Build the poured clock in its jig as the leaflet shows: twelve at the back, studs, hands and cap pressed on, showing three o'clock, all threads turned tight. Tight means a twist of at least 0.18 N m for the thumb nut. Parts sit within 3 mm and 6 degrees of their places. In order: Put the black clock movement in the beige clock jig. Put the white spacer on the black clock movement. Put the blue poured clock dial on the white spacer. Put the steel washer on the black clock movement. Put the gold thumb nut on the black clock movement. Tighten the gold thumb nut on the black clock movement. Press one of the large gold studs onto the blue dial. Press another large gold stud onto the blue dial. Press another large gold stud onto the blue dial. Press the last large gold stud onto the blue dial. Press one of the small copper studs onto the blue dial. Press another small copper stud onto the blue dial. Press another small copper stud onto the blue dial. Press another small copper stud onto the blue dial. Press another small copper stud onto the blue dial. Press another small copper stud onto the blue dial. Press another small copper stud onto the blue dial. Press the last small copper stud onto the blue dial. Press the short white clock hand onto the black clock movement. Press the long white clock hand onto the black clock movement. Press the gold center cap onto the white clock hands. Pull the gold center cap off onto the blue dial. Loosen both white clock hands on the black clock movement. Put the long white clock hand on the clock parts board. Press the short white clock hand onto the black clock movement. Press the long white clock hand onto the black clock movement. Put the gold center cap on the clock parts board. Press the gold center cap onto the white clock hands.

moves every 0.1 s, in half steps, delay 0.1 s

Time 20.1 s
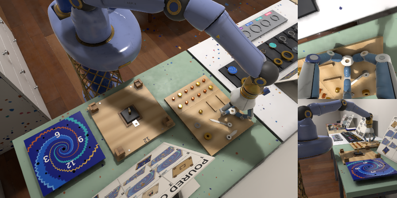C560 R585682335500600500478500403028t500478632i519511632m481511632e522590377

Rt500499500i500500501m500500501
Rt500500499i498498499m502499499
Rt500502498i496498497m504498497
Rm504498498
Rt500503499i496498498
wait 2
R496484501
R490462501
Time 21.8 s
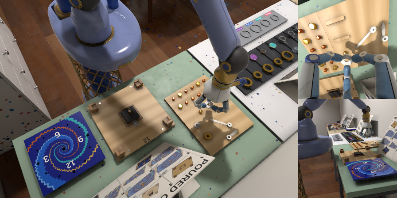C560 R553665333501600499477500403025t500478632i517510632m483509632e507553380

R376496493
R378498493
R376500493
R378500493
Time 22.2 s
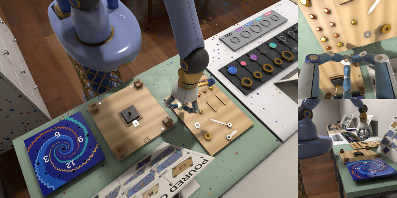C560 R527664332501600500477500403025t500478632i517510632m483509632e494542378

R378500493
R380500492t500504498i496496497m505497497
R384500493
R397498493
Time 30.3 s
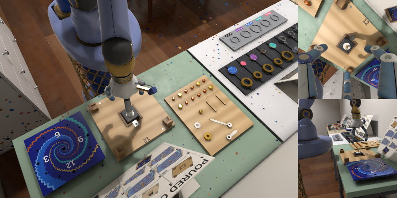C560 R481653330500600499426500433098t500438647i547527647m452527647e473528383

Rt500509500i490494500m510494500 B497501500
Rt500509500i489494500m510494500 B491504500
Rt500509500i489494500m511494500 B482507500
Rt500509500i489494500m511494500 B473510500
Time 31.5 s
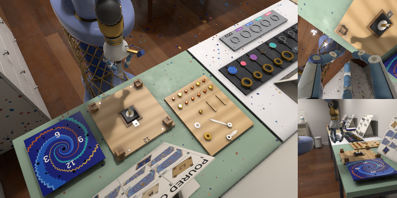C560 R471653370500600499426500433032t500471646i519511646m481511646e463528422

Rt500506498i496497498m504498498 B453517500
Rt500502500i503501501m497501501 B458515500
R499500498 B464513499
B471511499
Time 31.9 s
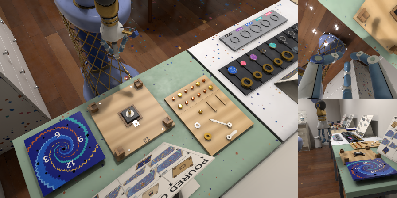C560 R466653391500600499426500433022t500478645i515509645m485509645e458528443

B479508500
B487504500
hold
hold
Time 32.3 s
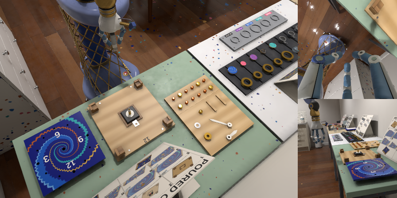C560 R463653401500600499426500433029t500477646i520511647m480511647e455528453

hold
hold
hold
hold
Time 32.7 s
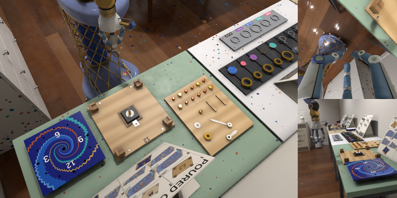C560 R463653401500600499425500433030t500477646i520511647m480511647e455528453

R488502489501508496500
R475504474502518487500
R458508459504528480500
R446510448504536473500
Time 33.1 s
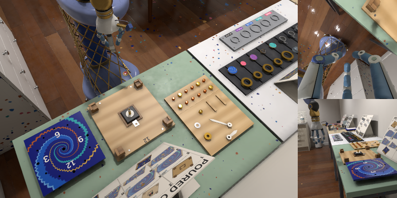C560 R461654398505600500421504438030t500477646i520511647m480511647e454528451

R439512442503542470500
R434514437502544468500
R434514437500544468500
R434512437498546467500
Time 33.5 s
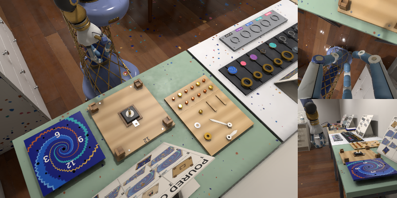C560 R449656386525597499410523464030t500477646i520511647m480511647e444532437

R434512439498546467500
R434514439498546467500
R435514441496544468500
R438514442494544468500
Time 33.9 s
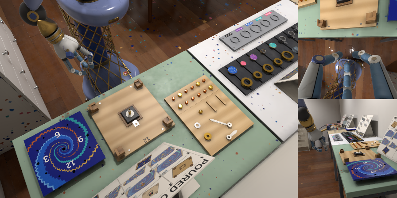C560 R435659372546588486411546496030t500477646i520511647m480511647e430539424

R437514440492546467500
R436516438492546467500
R437516440492546469500
R438514442490546470500
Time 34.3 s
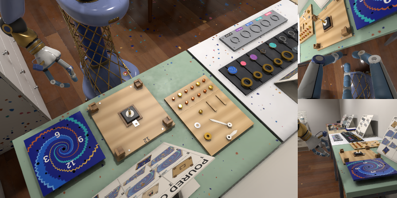C560 R423662360556576468425563518030t500477646i520511647m480511647e416549416

R438514442488546468500e445550478
R441516441488546468500
R446522437488546470500
R458528434487542473500
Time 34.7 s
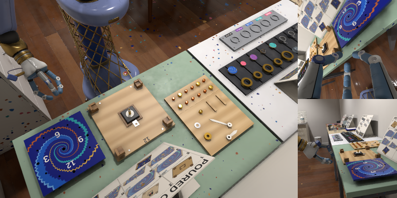C560 R408665345557557441455582536030t500477646i520511647m480511647e404559411

R479540429490528482500
R502548428
R517542442
R522530464
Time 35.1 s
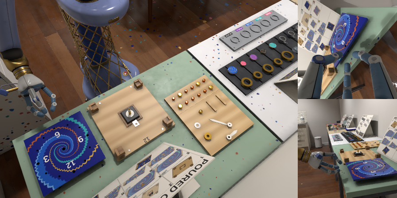C560 R402671331550546427474589538030t500477646i520511647m480511647e398574406

R515516483
hold
hold
hold
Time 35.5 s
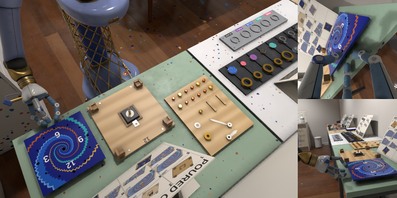C560 R404677324550546427474589538030t500477646i520511647m480511647e399579404

hold
hold
R507506496502502499500
R512512490
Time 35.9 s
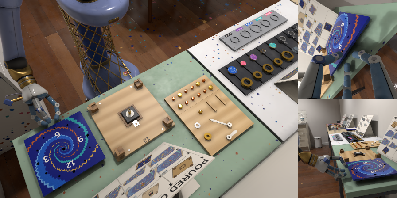C560 R405677324550546427474589538030t500477646i520511647m480511647e399578404

R516510484
R515506483501500502500
R515502481
R515500481
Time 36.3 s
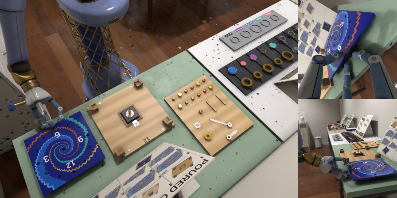C560 R408679321549547427474588539030t500477646i520511647m480511647e401580402

R513500481
R511498482
R507500489
hold
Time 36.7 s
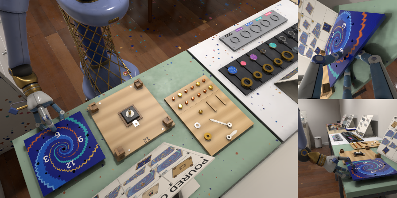C560 R411679316549547427474588539030t500477646i520511647m480511647e403582401

hold
Rt500502500i497499500m503499500
Rt500504500i495498500m505498500
Rt500505500
Rt500504500i495497500m505497500
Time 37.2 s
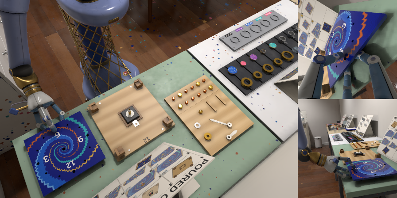C560 R411679316549547427474588539024t500480646i517510647m483510647e403582401

Rt500504500i495497500m505497500
Rt500504500i495497500m505497500
Rt500499500i495497500m505497500
Ri495496499m505496499
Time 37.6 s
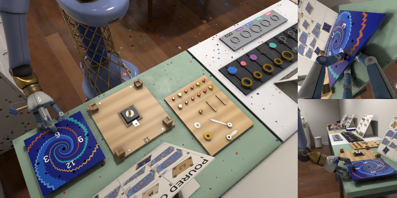C560 R411679316549547427474588539015t500483647i513508647m487508647e403582401

Rt500499499i494496499m506496499
R500498500i494496499m506496499
hold
Ri498498499m502498499
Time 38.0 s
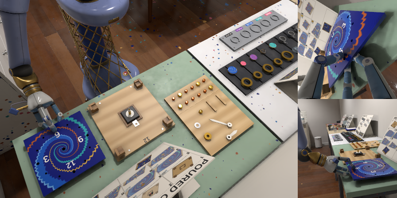C560 R411679316549547427474588539009t500481647i508506647m492506647e403582401

Rt500506498i493495495m507495495
Rt500507498m508495495
hold
Ri493495496m507495496
Rt500507497i492494495m508494495
R500500500499500498500t500508496i491493494m509493494
R501502502491500492500
R501502502479500486500
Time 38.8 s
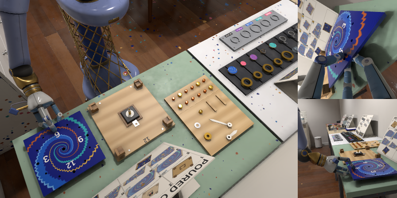C560 R411679316550545426475589538006t500482646i506504646m494504646e403582401

R498498501474502483500t500508497i490494494m510494494
R498498501474502483500t500509497i490493494m510493494
R500496500473500481500t500509496i489493493m511493493
R500492500473500481500t500510496i488492492m512492492e478552503
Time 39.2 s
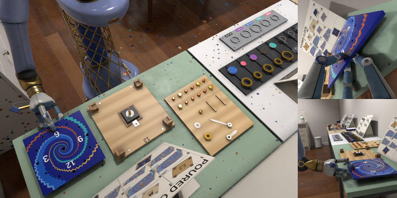C560 R411679316553524419487597521004t500483646i506504646m494504646e396591402

R498488501474500483500t500511495i486492491m514492491e484548503
R500482500476500484500i485492490m515492490
R500468500484500490500t500511494i484491489m516491489
R503454503t500512494m517490488
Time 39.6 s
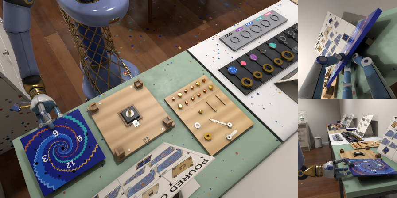C560 R411676316555505417498600504002t500485646i505503646m494503646e392600402

R518442511i483490488m518490488
R534438521t500514493i482489487m518489487
R554450531t500516492i481488486m519488486
R572466540t500517491i480488485m520488485
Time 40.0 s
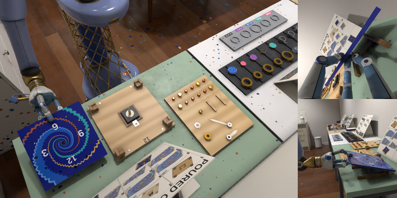C560 R415664318555503416499600502003t500484646i505504646m495504646e393589403

R579480544i479488484m521488484e530464497
R580490548t500518490i478487483m522487483e532474494
R580496548i477486482m523486482e527486493
R580498548t500519489i476486481m524486481e527492493
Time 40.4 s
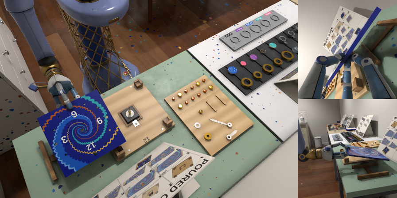C560 R433659329555503416498600502002t500485646i505503646m495503646e399580403

R580500548t500520489i475485480m524485480e529496493
R580500548t500520488i475485479m525485479e530502490
R580500548t500521488i474485478m526485478e532504490
R580500548497498499500t500521487i473484477m527484477
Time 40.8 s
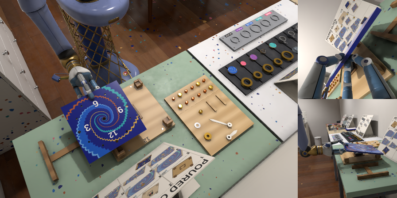C560 R450659340555502416499600502002t500485646i505503646m495503646e406578402

R575498545t500522487i472484476m528484476
R565498540t500522486i472483474m528483474
R550500530t500523486i471483474m529483474
R536500520t500523485i470482472m530482472
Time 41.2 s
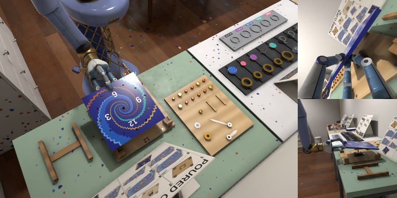C560 R466659349555502417499600502001t500486645i505503646m495504646e413578400

R518498509t500524485i470482471m530482471
R506498505499498496500t500524484i469481470m531481470
Rt500525484i468481469m532481469
R498500501497500499500t500525483i467481468m532481468
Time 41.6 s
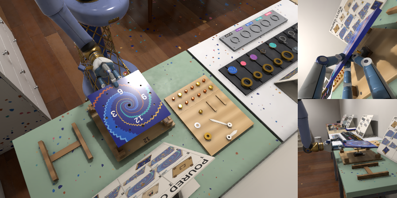C560 R469659351556502417499600502001t500487645i505503646m495504646e415579399

Rt500526483i467480467m533480467
R500498500t500526482i466480465m534480465
Rt500527481m534479464
Ri465479463m535479463
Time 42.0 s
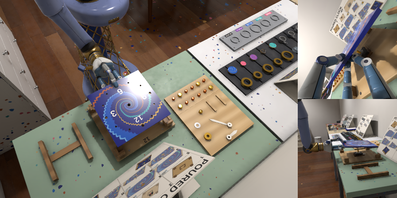C560 R469660351556501417499600501000t500487645i505503645m495504646e415580399

hold
hold
R500508500494500494500
R500516500491500490500
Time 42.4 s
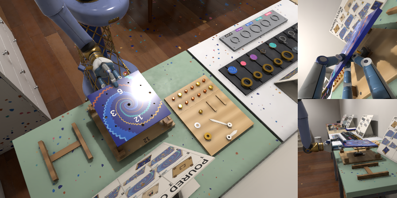C560 R469660351556500417500600500000t500487644i505503645m495504646e415580399

R498522501
R498524501497500497500
R500526500
R500526500
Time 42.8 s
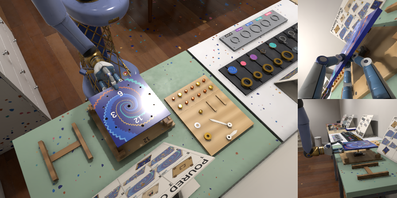C560 R469665351556496417504600497000t500487644i505503645m495504646e415588397

R499526503
R499524503
R500518500
R500510500
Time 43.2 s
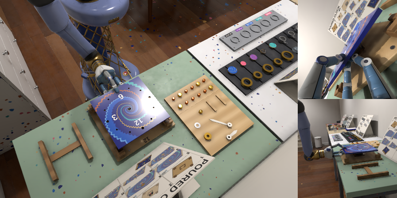C560 R469670351556496417504600497000t500487644i505503645m495504646e415594396

R500506500
R500504500
R500502500
hold
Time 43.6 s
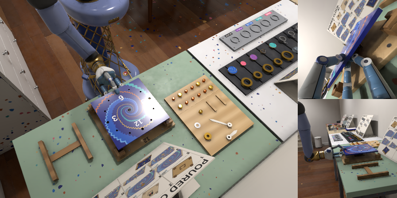C560 R469672351556496417504600497000t500488644i505503645m495503646e415596396

hold
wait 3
R499492498503500501500
R499488498507500502500
R499486498
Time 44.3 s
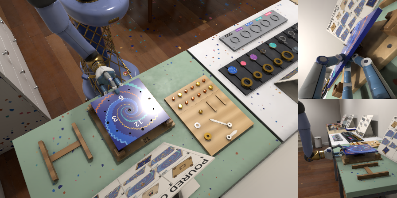C560 R469672351556497417503600498000t500488644i505503645m495504646e415595396

R499488498
R500492500
hold
hold
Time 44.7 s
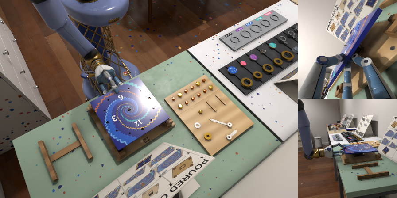C560 R469670350556499417503600501000t500488644i505503645m495504646e415591397

hold
R500498500
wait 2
R500504500497500499500
R501508502495500497500
R501508502
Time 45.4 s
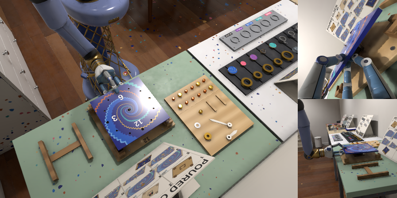C560 R469670350556499417503600501000t500488644i505503645m495504646e415592397

R500506500
R500506500
R500506500
hold
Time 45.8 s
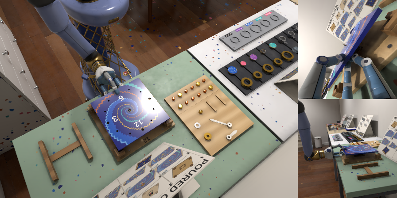C560 R469672350556498417503600499000t500488644i505503645m495504646e415595396

hold
hold
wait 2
R498500501500500500500
R498502501503500501500
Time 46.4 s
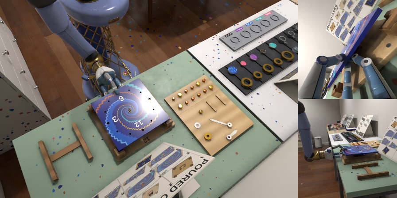C560 R469672350556498417503600499000t500488644i505503645m495504646e415595396

R500506500503500501500
R500508500503500503500
R500508500511500507500
R500504500518498511500
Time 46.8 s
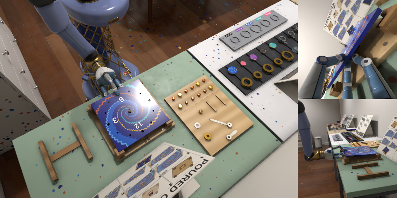C560 R469674350556501417501600502000t500488644i505503645m495504646e415594396

R499502503521498514500t500526483
R498504501521500514500i466480464
R500504500521500514500
R500502500521500512500t500525483
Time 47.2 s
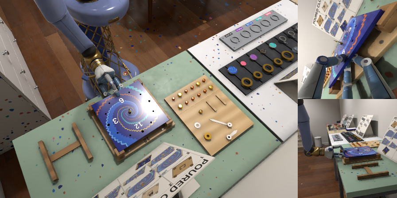C560 R468676351555521419490598519000t500490643i504503645m495504646e416585398

R500500500516500510500
R500500500511500507500
hold
hold
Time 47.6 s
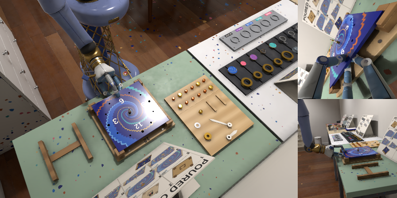C560 R468676351553531421485595527000t500490643i504504646m495505646e418577400

hold
R500498500507498508500t500521486i469480468m532480467
R500498500508496512500t500509495i485489486m516489485
R500498500507498508500t500493502i507502498m494502498
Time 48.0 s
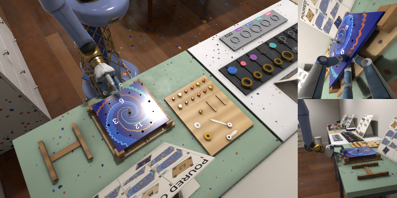C560 R468676351553533422482594528000t500490643i504505646m495505646e419576400

R499498503t500488504i515507501m485507500
R490498516t500486504i516507501
R479496532503500501500t500488503i514506502m486506502
R470476543503500503500t500497501i507503501m493503501
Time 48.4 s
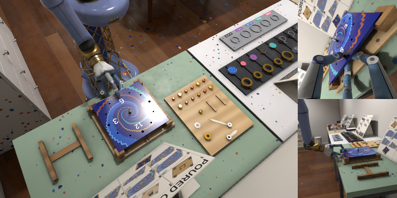C560 R467676353552538423479593531026t500477646i517510646m483510646e419573401

R469452541503500503500t500501500m497501501
R485422519503500503500i499500500m501500500
R503402495505500503500m502499500
R510410484i498499500
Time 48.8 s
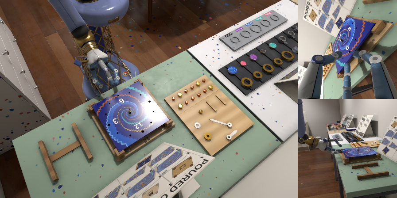C560 R462663359551541424477591534033t500476647i521512647m479512647e417561407

R508434487503498501500
R506462492
R503488497500500500500
hold
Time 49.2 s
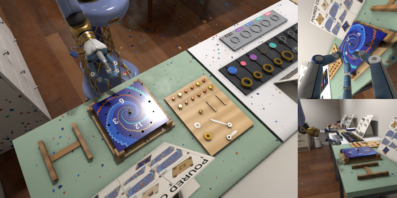C560 R464652357551543425476590535030t500477647i520512647m480511647e419546418

hold
hold
R504498501498496501500
R517494501493488504500
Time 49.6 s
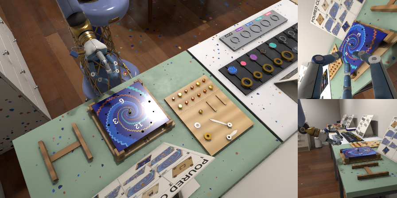C560 R464652357551542425476591535030t500477647i520511647m480511647e419546418

R534488502487478511500
R554482506480466515500
R573478510473454519500
R585476517465442522500
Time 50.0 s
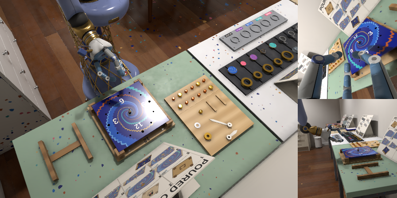C560 R473649358562539432462591517030t500477647i520511647m480511647e421546418

R596474530456432527500e520502498
R597476542446424528500e520502498
R598478557436416531500e527502498
R596484570430408531500e534502500
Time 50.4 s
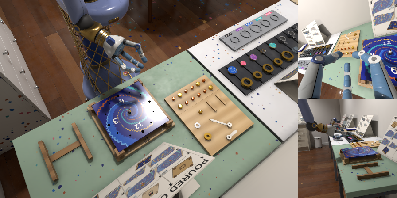C560 R495643367584534459450577461030t500477647i520511647m480511647e427546418

R584492578423402529500e536502501
R568502583416396527500e539504502
R549512581412394522500e540502502
R531522578407388519500e543502503
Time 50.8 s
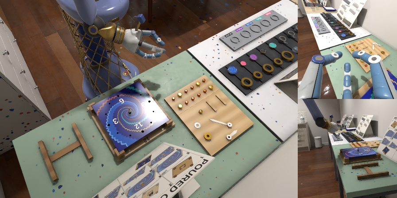C560 R512643385591542503491526404030t500477647i520511647m480511647e434546418

R514528565409386516500e542502508
R498532547410384514500
R484534524414384513500
R478530503420386511500
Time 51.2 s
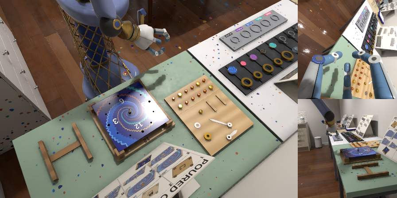C560 R513650398566566536568467435030t500477647i520511647m480511647e443546420

R476524483426390511500
R476516466432394511500
R480508452437400514500
R487500445446410515500e530500514
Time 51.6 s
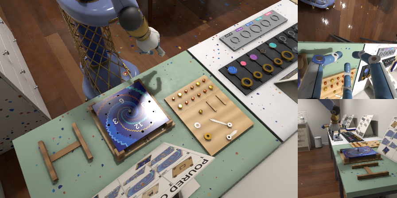C560 R507655393530589533588460526030t500477647i520511647m480511647e452546423

R492490442452418515500e525500511
R496486442458428513500
R501484449464440513500
R503484457472454511500
